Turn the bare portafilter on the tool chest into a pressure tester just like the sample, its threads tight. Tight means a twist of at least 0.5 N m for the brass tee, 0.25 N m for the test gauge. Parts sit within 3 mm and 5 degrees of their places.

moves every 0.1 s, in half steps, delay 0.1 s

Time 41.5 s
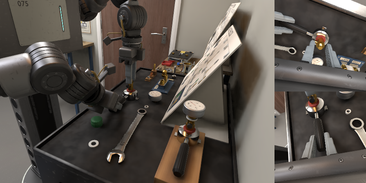C527 R486578383535567566588500452022e407539313 L498563404500600500514500599028e505458456

L500500500500376500500
L500500500500376500500
L498500501500376500500
L500500500500376500500
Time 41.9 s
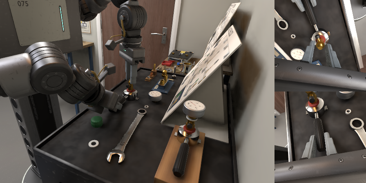C527 R486578383535567566588500452022e407539313 L498563404500600500436500577028e508462457

L500500500500376500500e511516504
L500500500500376500500
L498500501500376500500
L498500501500374500500
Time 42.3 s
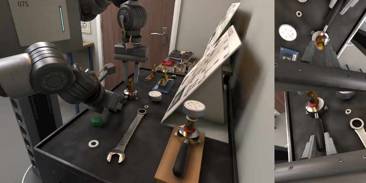C527 R486578383535567565588500452022e407539313 L498563404500600500400500504028e510466458

L501500502500374500500e512518503
L500500500500376500500
L500500500500376500500
L500500500500374500500
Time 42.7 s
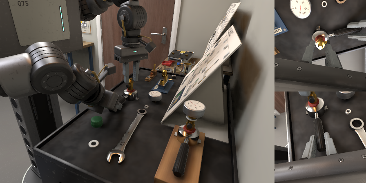C527 R486578383535567566588500452022e407539313 L498563404500600500431500427028e513470459

L500500500500376500500e507518499
L500500500500376500500
L500500500500376500500e503508500
L500500500500376500500e498496501
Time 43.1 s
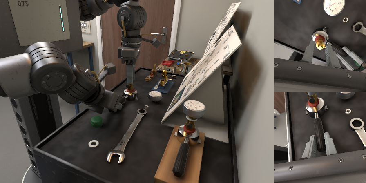C527 R486578383535567566588500452022e407539313 L498563404500600500509500400028e514473459

L500500500500376500500
L498500501500376500500e503504500
L500500500498376501496e498494501
L500498500498376501500
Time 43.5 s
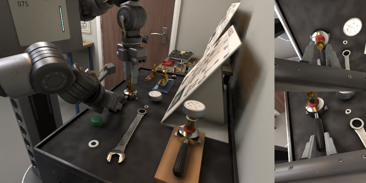C527 R486578383535567566588500452022e407539313 L498563404500600500580500440028e514472459

L500498500500374500500
L498500501501376502500e499500498
L500500500501374502500e496492498
L500500500500374500500
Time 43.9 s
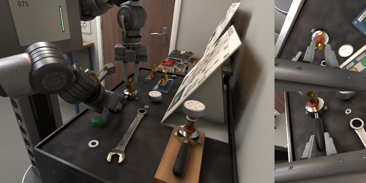C527 R486578383535567566588500452022e407539313 L498563404500600500598500519024e514472459

L500500500500382500476
L500500500500422500500
L500500500
hold
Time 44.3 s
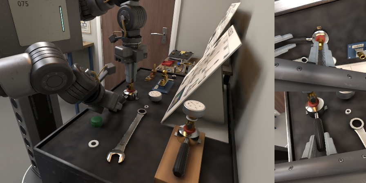C527 R486578383535567566588500452022e406539313 L498563404500600500573500568010e515475459

hold
hold
L500500500500548500500e496488501
L500500500500596500500
L500500500500626500500e490476500
